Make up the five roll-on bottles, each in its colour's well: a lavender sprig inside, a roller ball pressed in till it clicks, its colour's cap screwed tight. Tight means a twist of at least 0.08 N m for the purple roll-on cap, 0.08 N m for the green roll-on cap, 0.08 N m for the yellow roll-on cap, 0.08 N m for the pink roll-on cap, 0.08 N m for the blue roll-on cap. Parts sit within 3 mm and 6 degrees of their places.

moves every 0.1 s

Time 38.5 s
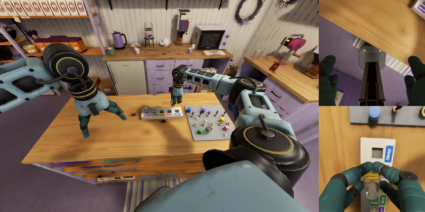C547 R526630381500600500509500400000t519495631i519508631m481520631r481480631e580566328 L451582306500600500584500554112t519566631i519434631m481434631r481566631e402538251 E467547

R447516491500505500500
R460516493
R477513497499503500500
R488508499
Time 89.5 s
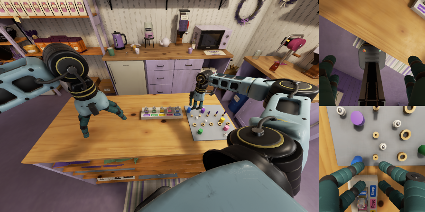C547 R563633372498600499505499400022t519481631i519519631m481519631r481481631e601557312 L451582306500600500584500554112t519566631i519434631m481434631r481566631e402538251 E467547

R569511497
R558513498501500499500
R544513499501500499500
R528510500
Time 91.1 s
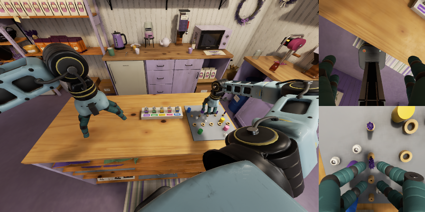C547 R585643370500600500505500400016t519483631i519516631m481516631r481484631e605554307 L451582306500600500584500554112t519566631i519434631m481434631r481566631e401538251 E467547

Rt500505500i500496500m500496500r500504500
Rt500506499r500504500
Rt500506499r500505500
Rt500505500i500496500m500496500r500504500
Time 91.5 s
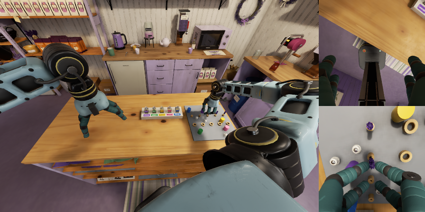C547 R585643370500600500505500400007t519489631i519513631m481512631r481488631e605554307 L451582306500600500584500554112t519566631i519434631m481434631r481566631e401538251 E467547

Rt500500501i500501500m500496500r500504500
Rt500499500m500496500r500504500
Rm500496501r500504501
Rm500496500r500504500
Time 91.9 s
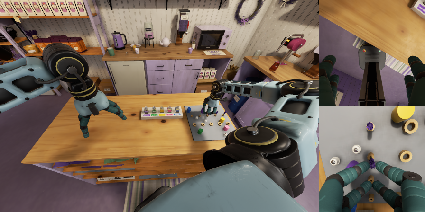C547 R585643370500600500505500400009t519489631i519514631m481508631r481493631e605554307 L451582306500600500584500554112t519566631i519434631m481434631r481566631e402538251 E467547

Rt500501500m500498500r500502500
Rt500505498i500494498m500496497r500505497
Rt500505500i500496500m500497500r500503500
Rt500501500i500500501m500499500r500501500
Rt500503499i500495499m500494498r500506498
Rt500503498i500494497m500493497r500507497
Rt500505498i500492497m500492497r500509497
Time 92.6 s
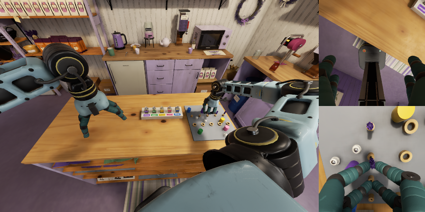C547 R585643370500600500505500400005t519491631i519512631m481507631r481494631e605554307 L451582306500600500584500554112t519566631i519434631m481434631r481566631e401538251 E467547

Ri500493497
hold
R500500502
R500491502r500507496
R498479502
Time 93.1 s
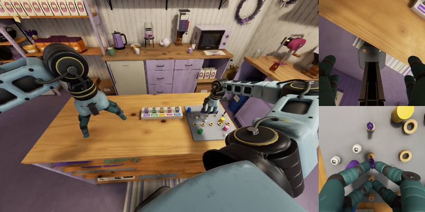C547 R585643370500600500505500400005t519491631i519512631m481507632r481495632e605554307 L451582306500600500584500554112t519566631i519434631m481434631r481566631e401538251 E467547

R486467503499501500500
R471460504
R453462506498501500500
R440469508498500501500
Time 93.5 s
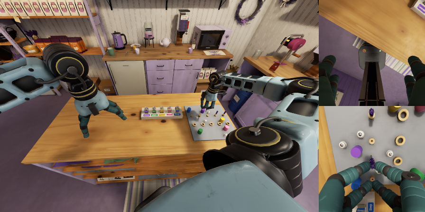C547 R575630371500600499504499400005t519491631i519512631m481506631r481494631e605552306 L451582306500600500584500554112t519566631i519434631m481434631r481566631e401538251 E467547

R431477509
R426482509498500501500
R425486508e475519529
R424488508498500501500e469517531
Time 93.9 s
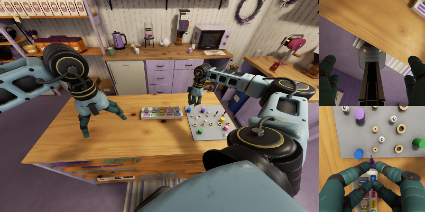C547 R553623373499600497504497400005t519491631i519512631m481506631r481494631e599558314 L451582306500600500584500554112t519566631i519434631m481434631r481566631e402538251 E467547

R424490508
R423492508498500501500
R423494508
R423496508
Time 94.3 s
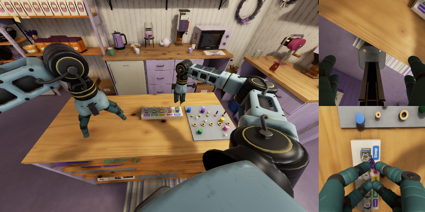C547 R532621375499600495504496400005t519491631i519512631m481506631r481494631e586564325 L451582306500600500584500554112t519566631i519434631m481434631r481566631e402538251 E467547

R424499508499500501500
R427502508
R438505507499501502500
R452508505
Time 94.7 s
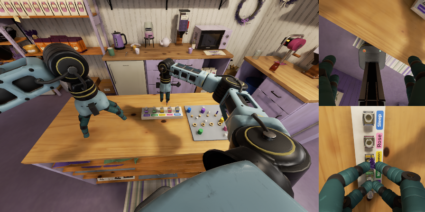C547 R507620377498600494503494400005t519491631i519512631m481506631r481494631e569568332 L451582306500600500584500554112t519566631i519434631m481434631r481566631e402538251 E467547

R471507504499501501500
hold
hold
hold
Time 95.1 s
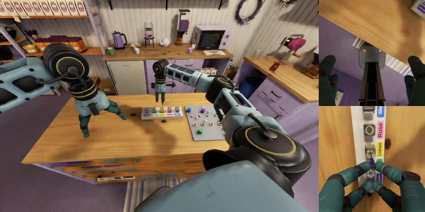C547 R502621378498600493503493400005t519491631i519512631m481506631r481494631e562569334 L451582306500600500584500554112t519566631i519434631m481434631r481566631e402538251 E467547

hold
hold
R499509501501499501500
R499517501
R499526501501499501500
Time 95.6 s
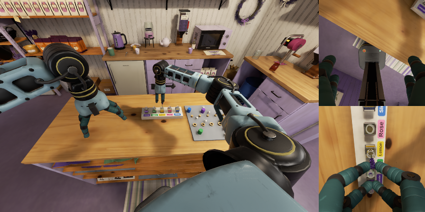C547 R501623377497600494503494400005t519491631i519512631m481506631r481494631e563569334 L451582306500600500584500554112t519566631i519434631m481434631r481566631e402538251 E467547

R500530502
R500529502
R500526502
R500521502
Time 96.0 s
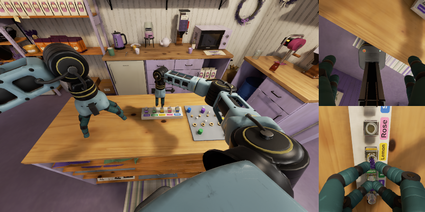C547 R501632377497600494504495400005t519491631i519512631m481506631r481494631e562572333 L451582306500600500584500554112t519566631i519434631m481434631r481566631e402538251 E467547

R500516501
R500511501
hold
hold
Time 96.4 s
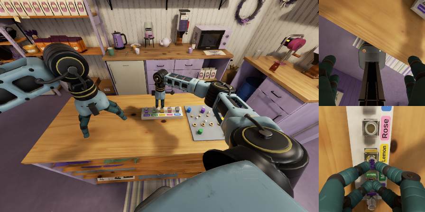C547 R501635377497600494504495400005t519491631i519512631m481506631r481494631e562573333 L451582306500600500584500554112t519566631i519434631m481434631r481566631e402538251 E467547

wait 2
Rt500502499i500497498m500496498r500504498
Rt500499500i500499500m500499500r500499500
Rt500498500i500502500m500502500r500498500
Rt500496500i500504500m500504500r500496500
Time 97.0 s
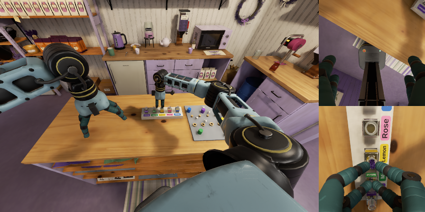C547 R501635377497600495504495400007t519490631i519513631m481507632r481493632e562573333 L451582306500600500584500554112t519566631i519434631m481434631r481566631e402538251 E467547

hold
Rt500499500i500502500m500506500r500495500
Ri500498500m500504500
hold
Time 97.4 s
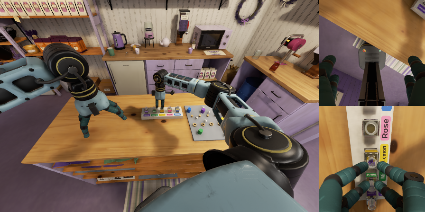C547 R501635377497600495504495400012t519487631i519516631m481512632r481488632e562573333 L451582306500600500584500554112t519566631i519434631m481434631r481566631e402538251 E467547

hold
Rt500499500
hold
hold
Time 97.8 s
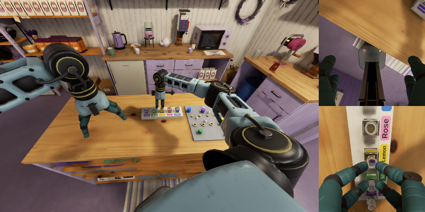C547 R501635377497600495504495400011t519487631i519513631m481513632r481487632e562573333 L451582306500600500584500554112t519566631i519434631m481434631r481566631e402538251 E467547

R505494502t500494500i500506500m500506499r500494499
R513488501
R530485500501500499500m500505500r500495500
R548488499m500502500
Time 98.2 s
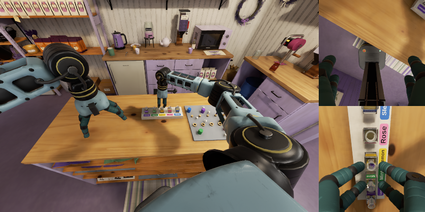C547 R506631377497600495504495400022t519481631i519519631m481519631r481482631e565572332 L451582306500600500584500554112t519566631i519434631m481434631r481566631e402538251 E467547

R563493498
R571497498
R574500497501500499500
R574502497
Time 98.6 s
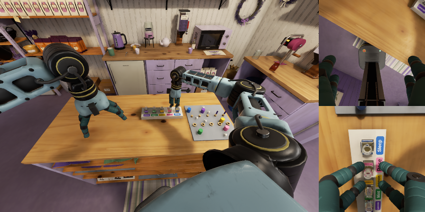C547 R528630376497600497504497400022t519481631i519519631m481519631r481481631e581568327 L451582306500600500584500554112t519566631i519434631m481434631r481566631e402538251 E467547

R574503497
R575504497500500499500
R575504497
R575505497501500499500
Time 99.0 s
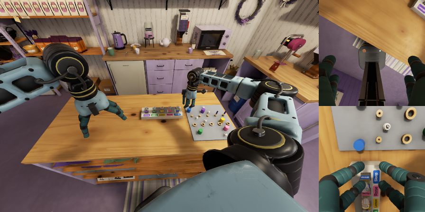C547 R551631375498600497504498400022t519481631i519519631m481519631r481481631e595562318 L451582306500600500584500554112t519566631i519434631m481434631r481566631e402538251 E467547

R575506497
R575507497
R575508498501500499500
R574508498
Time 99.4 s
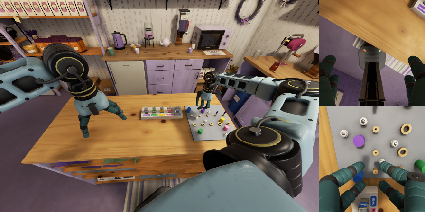C547 R574632373498600499504499400022t519481631i519519631m481519631r481481631e603555310 L451582306500600500584500554112t519566631i519434631m481434631r481566631e401538251 E467547

R573510498501500498500
R570511497
R559513498501500498500
R545513499
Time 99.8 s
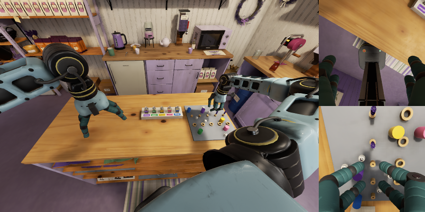C547 R595635372499600500504500400022t519481631i519519631m481519631r481481631e606551305 L451582306500600500584500554112t519566631i519434631m481434631r481566631e401538251 E467547

R528510500
hold
hold
hold
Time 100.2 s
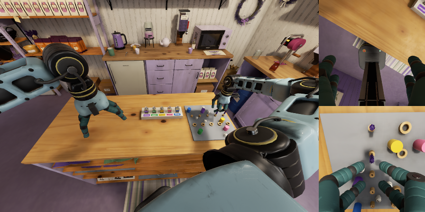C547 R600637372500600500504500400022t519481631i519519631m481519631r481481631e606551304 L451582306500600500584500554112t519566631i519434631m481434631r481566631e401538251 E467547

hold
hold
R500508502t500501499i500498499m500498499r500503499
R499514502t500504499i500494498m500493498r500508498
R499518502t500501500i500499500m500498500r500502499
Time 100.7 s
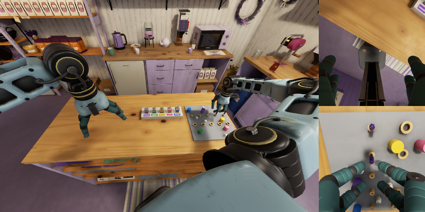C547 R599639372500600500504500400017t519483630i519516630m481516630r481485630e606551305 L451582306500600500584500554112t519566631i519434631m481434631r481566631e401538251 E467547

R500518502t500503499i500495499m500495499r500505498
R500516502t500501501i500500501m500501501r500498501
R500513502t500501500i500498500m500498500r500503500
Rt500498501i500502501m500502501r500497501
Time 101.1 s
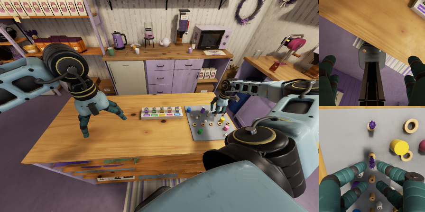C547 R599643372500600500504500400015t519484631i519515630m481514630r481486630e605553306 L451582306500600500584500554112t519566631i519434631m481434631r481566631e401538251 E467547

Rt500500501i500501501r500498501
hold
Rt500505500i500496500m500496500r500504500
Rt500506499
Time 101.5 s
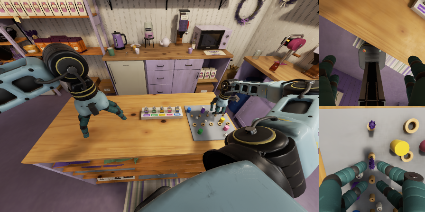C547 R599643372500600500504500400012t519486631i519515631m481514631r481486631e605553306 L451582306500600500584500554112t519566631i519434631m481434631r481566631e401538251 E467547

Rt500506499i500495500r500505500
Rt500505500i500496500m500496500r500504500
Rt500500501i500501500m500496500r500504500
Rt500499500m500496500r500504500
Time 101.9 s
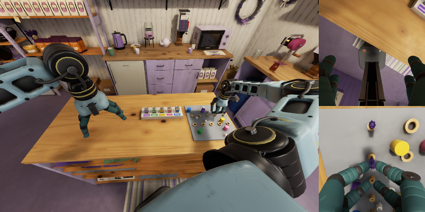C547 R599643372500600500504500400008t519489632i519513631m481509631r481491631e605553306 L451582306500600500584500554112t519566631i519434631m481434631r481566631e401538251 E467547

Rm500496500r500504500
Rm500496500r500504500
Rt500503499i500497499m500498499r500502499
Rt500506498i500493498m500495497r500505497
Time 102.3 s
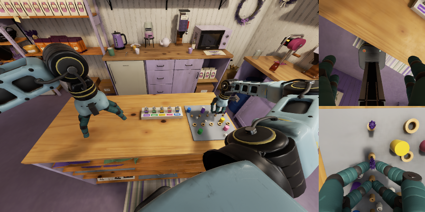C547 R599643372500600500504500400007t519490631i519513631m481507631r481493631e605553306 L451582306500600500584500554112t519566631i519434631m481434631r481566631e401538251 E467547

Rt500505500i500496500m500497500r500503500
Rt500501500i500497499m500496499r500504499
Rt500502499i500494498m500493498r500507498
Rm500493497r500507497
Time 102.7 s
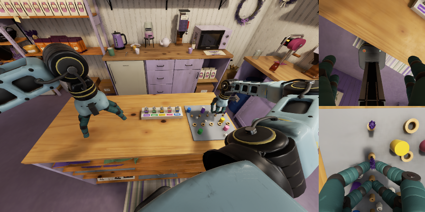C547 R599643372500600500504500400006t519490631i519512631m481506631r481494631e605553306 L451582306500600500584500554112t519566631i519434631m481434631r481566631e401538251 E467547

Rt500505498i500493498m500492497r500508497
hold
hold
R501491502
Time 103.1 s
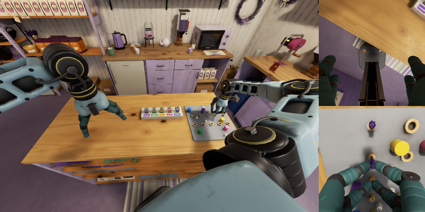C547 R599643372500600500504500400005t519491631i519512631m481506631r481494631e605553306 L451582306500600500584500554112t519566631i519434631m481434631r481566631e401538251 E467547

R498480502e507491489
R486467503
R470460504500500501500
R453462505499500501500
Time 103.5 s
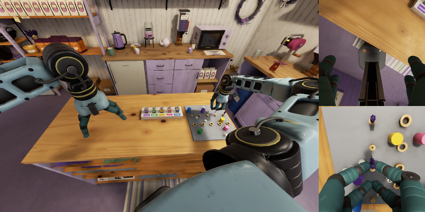C547 R594633372500600500504500400005t519491631i519512631m481506631r481494631e606551304 L451582306500600500584500554112t519566631i519434631m481434631r481566631e401538251 E467547

R439468507499500502500
R431476508
R427482508499500502500
R425486508
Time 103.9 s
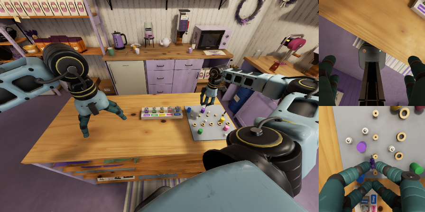C547 R573624374499600499504500400005t519491631i519512631m481506631r481494631e605552307 L451582306500600500584500554112t519566631i519434631m481434631r481566631e402538251 E467547

R424489507499500502500
R424491507
R423493507499500502500
R423494508e467519530
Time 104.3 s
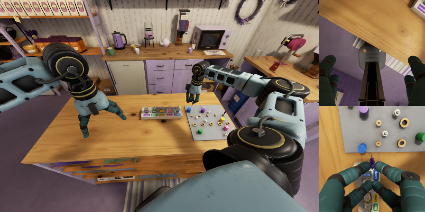C547 R549621375497600499504499400005t519491631i519512631m481506631r481494631e598559316 L451582306500600500584500554112t519566631i519434631m481434631r481566631e402538251 E467547

R423496508499500502500e462516531
R424498508500500502500t500504499i500492497
R427501507500500502500
R438505506500500502500
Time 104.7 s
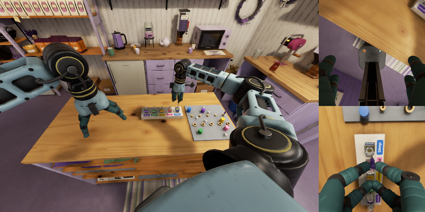C547 R526620377496600498504498400005t519491631i519512631m481506631r481494631e585565325 L451582306500600500584500554112t519566631i519434631m481434631r481566631e402538251 E467547

R452507505
R471507504
R485505502
R495504502500500501500
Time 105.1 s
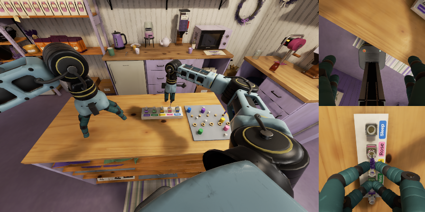C547 R516621378495600498504498400005t519491631i519512631m481506631r481494631e576567330 L451582306500600500584500554112t519566631i519434631m481434631r481566631e402538251 E467547

hold
hold
R500502502
R500503502
R499509502
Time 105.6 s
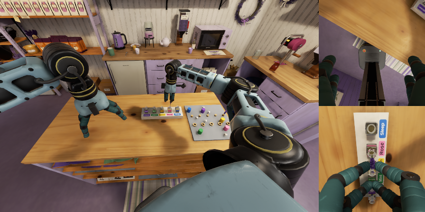C547 R516622378494600498504498400005t519491631i519512631m481506631r481494631e576567330 L451582306500600500584500554112t519566631i519434631m481434631r481566631e402538251 E467547

R499516502501500500500
R499524502
R499528501
R500529501
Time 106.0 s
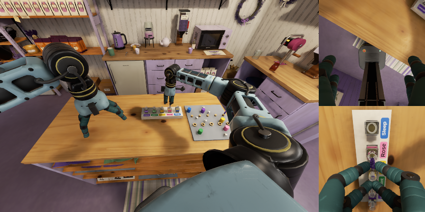C547 R515627378494600499504499400005t519491631i519512631m481506631r481494631e576569329 L451582306500600500584500554112t519566631i519434631m481434631r481566631e402538251 E467547

R500526501
R501521502
R501516502
R500510502
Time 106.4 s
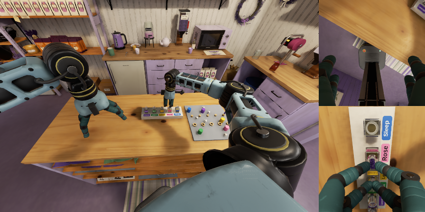C547 R515634378494600499504499400005t519491631i519512631m481506631r481494631e575571329 L451582306500600500584500554112t519566631i519434631m481434631r481566631e402538251 E467547

hold
hold
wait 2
Rt500502499i500496498m500496498r500504498
Rt500499500i500499500m500499500r500499500
